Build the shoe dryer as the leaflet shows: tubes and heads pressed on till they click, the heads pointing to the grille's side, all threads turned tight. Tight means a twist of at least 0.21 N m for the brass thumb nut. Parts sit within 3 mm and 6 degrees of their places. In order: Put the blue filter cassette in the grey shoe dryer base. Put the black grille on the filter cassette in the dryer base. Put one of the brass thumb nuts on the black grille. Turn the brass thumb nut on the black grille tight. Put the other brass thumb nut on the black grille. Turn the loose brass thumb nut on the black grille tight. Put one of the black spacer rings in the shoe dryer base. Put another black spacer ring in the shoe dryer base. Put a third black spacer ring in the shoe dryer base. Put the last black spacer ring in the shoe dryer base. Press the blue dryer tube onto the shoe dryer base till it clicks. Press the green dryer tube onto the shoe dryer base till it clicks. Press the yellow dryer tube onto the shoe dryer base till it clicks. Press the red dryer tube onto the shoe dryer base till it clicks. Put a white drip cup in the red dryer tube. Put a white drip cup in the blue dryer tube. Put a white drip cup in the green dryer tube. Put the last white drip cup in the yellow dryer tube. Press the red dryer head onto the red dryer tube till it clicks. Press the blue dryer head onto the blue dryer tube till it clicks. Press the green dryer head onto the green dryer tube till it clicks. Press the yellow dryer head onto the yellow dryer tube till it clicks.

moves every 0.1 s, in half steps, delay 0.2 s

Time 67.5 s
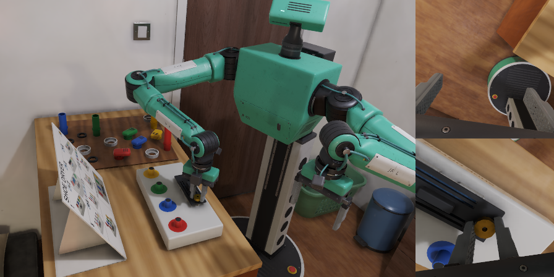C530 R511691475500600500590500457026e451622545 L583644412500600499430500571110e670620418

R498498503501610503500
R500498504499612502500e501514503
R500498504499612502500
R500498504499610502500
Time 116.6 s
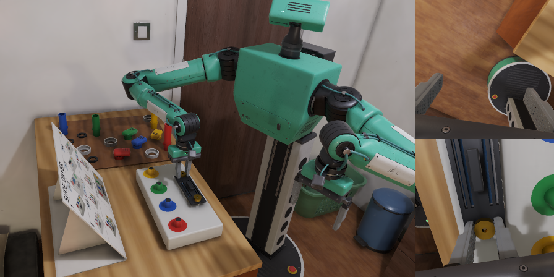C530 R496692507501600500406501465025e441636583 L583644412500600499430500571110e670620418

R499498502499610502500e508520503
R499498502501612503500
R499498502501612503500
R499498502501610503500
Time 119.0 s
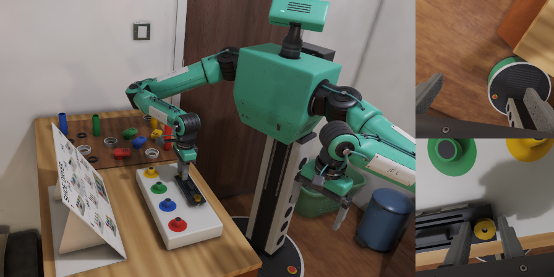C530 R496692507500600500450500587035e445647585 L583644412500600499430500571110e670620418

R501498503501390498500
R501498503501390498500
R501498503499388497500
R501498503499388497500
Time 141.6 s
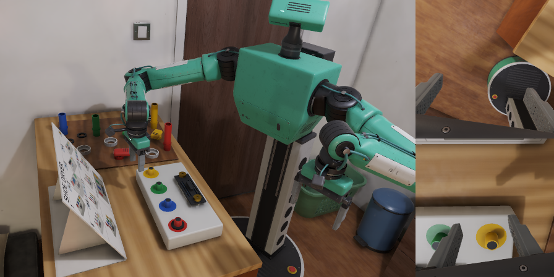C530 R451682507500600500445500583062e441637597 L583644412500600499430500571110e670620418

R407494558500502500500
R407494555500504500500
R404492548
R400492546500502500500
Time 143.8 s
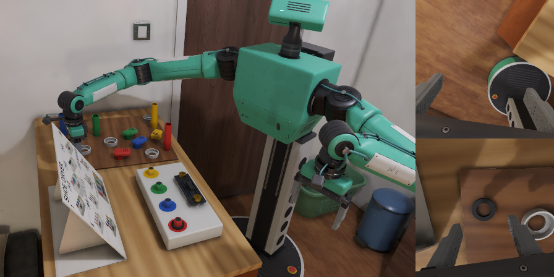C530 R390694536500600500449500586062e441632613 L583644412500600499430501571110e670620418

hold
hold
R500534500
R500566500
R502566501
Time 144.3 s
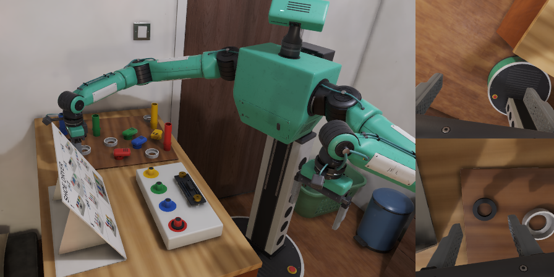C530 R390694535500600500449500586062e441632613 L583644412500600499430501571110e670620418

R502544501
R502524501
R502508501
hold
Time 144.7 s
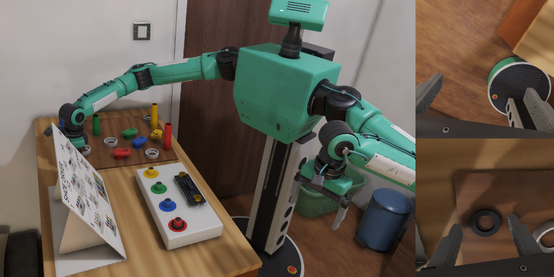C530 R390707535500600500449500586062e442637611 L583644412500600499430501571110e670620418

hold
R501498503500500500472
hold
hold
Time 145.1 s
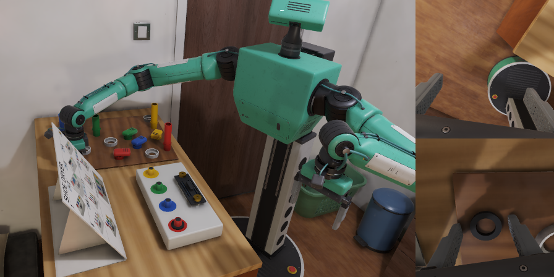C530 R390708535500600500449500586062e443638611 L583644412500600499430501571110e670620418

R502498501
hold
hold
R507468500500500500505e496484502
R514436500e494472513
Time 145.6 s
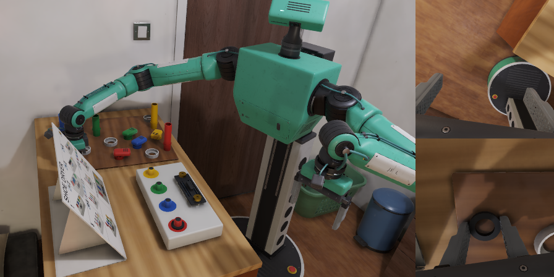C530 R390708535500600500449500586041e443638611 L583644412500600499430501571110e670620418

R521412501e494468517
R528408501e495470516
R539428498
R554460496
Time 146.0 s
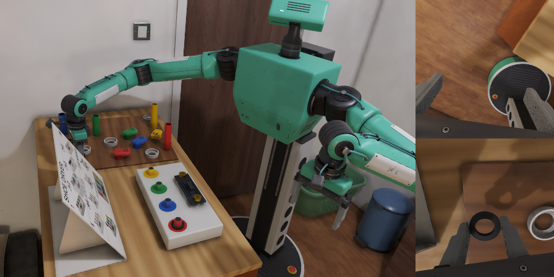C530 R393694535500600500449500586041e442633614 L583644412500600499430501571110e670620418

R576482491500502500500
R598492486
R607496480
R606496474
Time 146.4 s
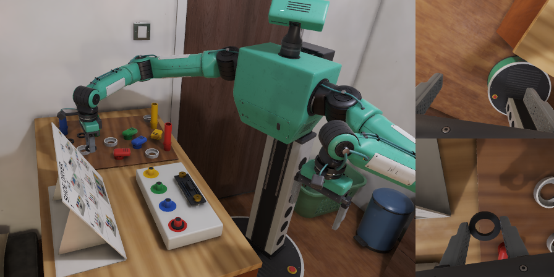C530 R407686533499600500450500587041e442629619 L583644412500600499430501571110e670620418

R606496467e497508482
R604498462e495510471
R600496457
R596496452
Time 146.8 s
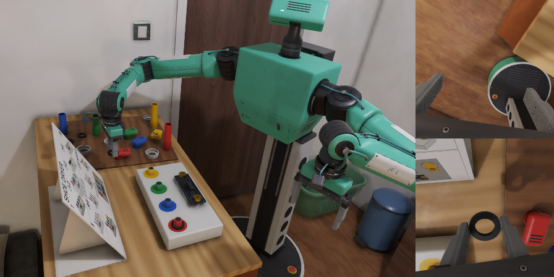C530 R430686527500600500450500587041e442631620 L583644412500600499430501571110e670620418

R593496445500502500500
R590496439
R584496434
R581496431e502518409
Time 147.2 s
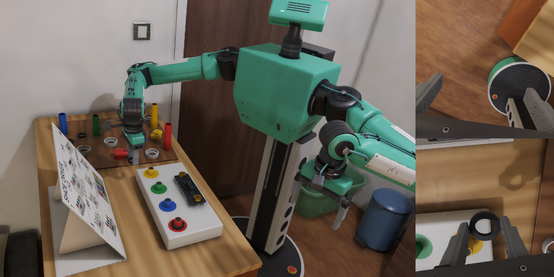C530 R450685515500600500451500587041e441635609 L583644412500600499430501571110e670620418

R576496425e507514403
R572496420
R569496416
R563496414
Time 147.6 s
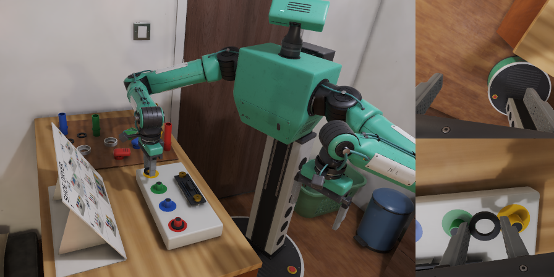C530 R468685498500600501451500587041e442640590 L583644412500600499430501571110e670620418

R557498413
R549502418
R539508435497500501500
R527514453e521502452
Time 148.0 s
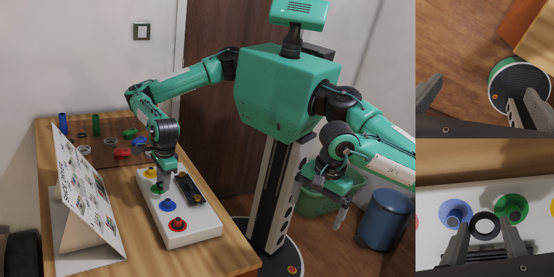C530 R481684479500600501451499587041e447643567 L583644412500600499430501571110e670620418

R512510477
hold
hold
hold
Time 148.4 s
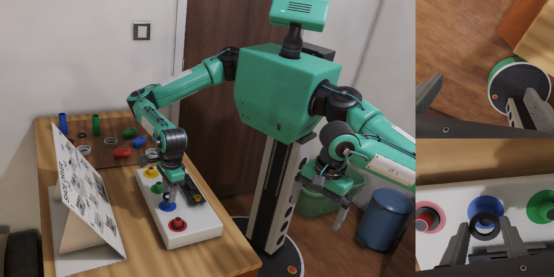C530 R486687470500600500451500587041e452643556 L583644412500600499430500571110e670620418

hold
hold
hold
R500500504
hold
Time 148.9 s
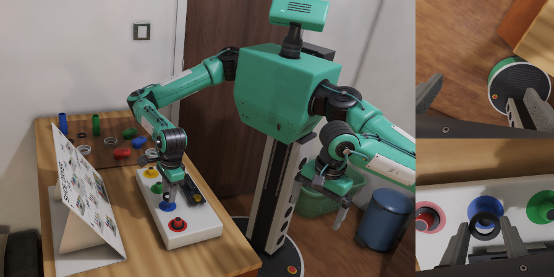C530 R486687470500600500451500587041e452644556 L583644412500600499430500571110e670620418

hold
hold
R498502503
R498506503
R498510503
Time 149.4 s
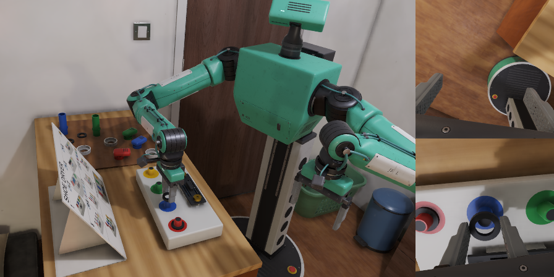C530 R486687470500600500451500587041e452644556 L583644412500600499430500571110e670620418

R499512502
R501514503
R501518503
R501522503
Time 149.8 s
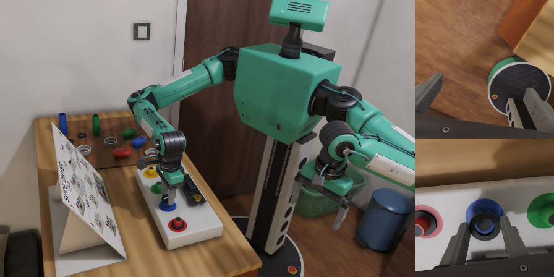C530 R485690470500600500451500587041e452645557 L583644412500600499430500571110e670620418

R501524503
R501520503
R501514503
hold
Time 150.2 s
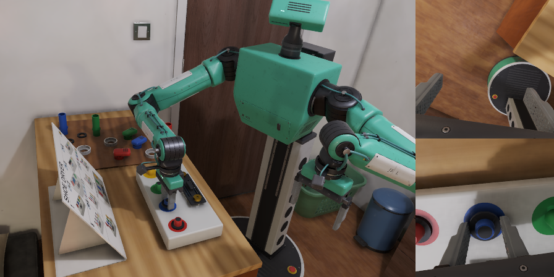C530 R485695470500600500451500587041e453647557 L583644412500600499430500571110e670620418

hold
hold
R501500503500502500513
hold
R499500502500500500500
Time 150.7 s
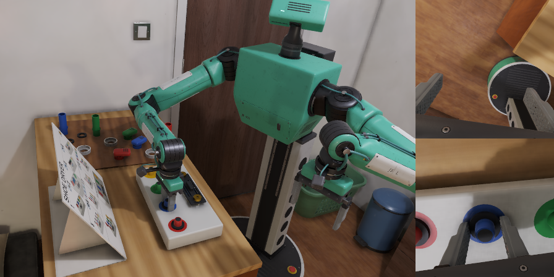C530 R485696470500600500451500587041e453648558 L583644412500600499430500571110e670620418

hold
hold
hold
R499468506
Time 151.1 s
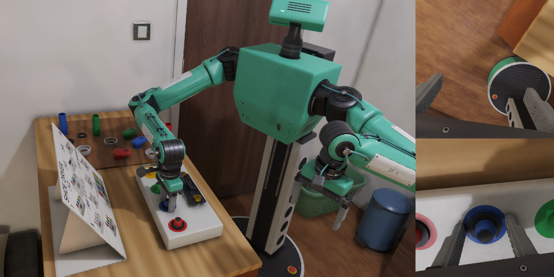C530 R485697470500600500452500587054e453648557 L583644412500600499430500571110e670620418

R495442508500498500500
R484446518500496500500
R469464530500494500508
R448482550500488500500e472480553
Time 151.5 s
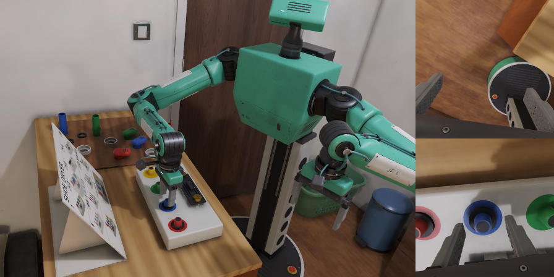C530 R485689471500600500451500587054e452645558 L583644412500600499430500571110e670620418

R431494565500484500500e468482574
R424500573500484500500e470484582
R423502574501484498500
R422502572501482498500
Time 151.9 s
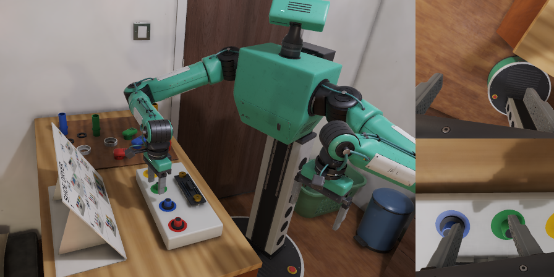C530 R472686482500600500443500582062e446641569 L583644412500600499430500571110e670620418

R423502570500482500500
R421502573500482500500
R424502573500482500500
R424502573500484500500
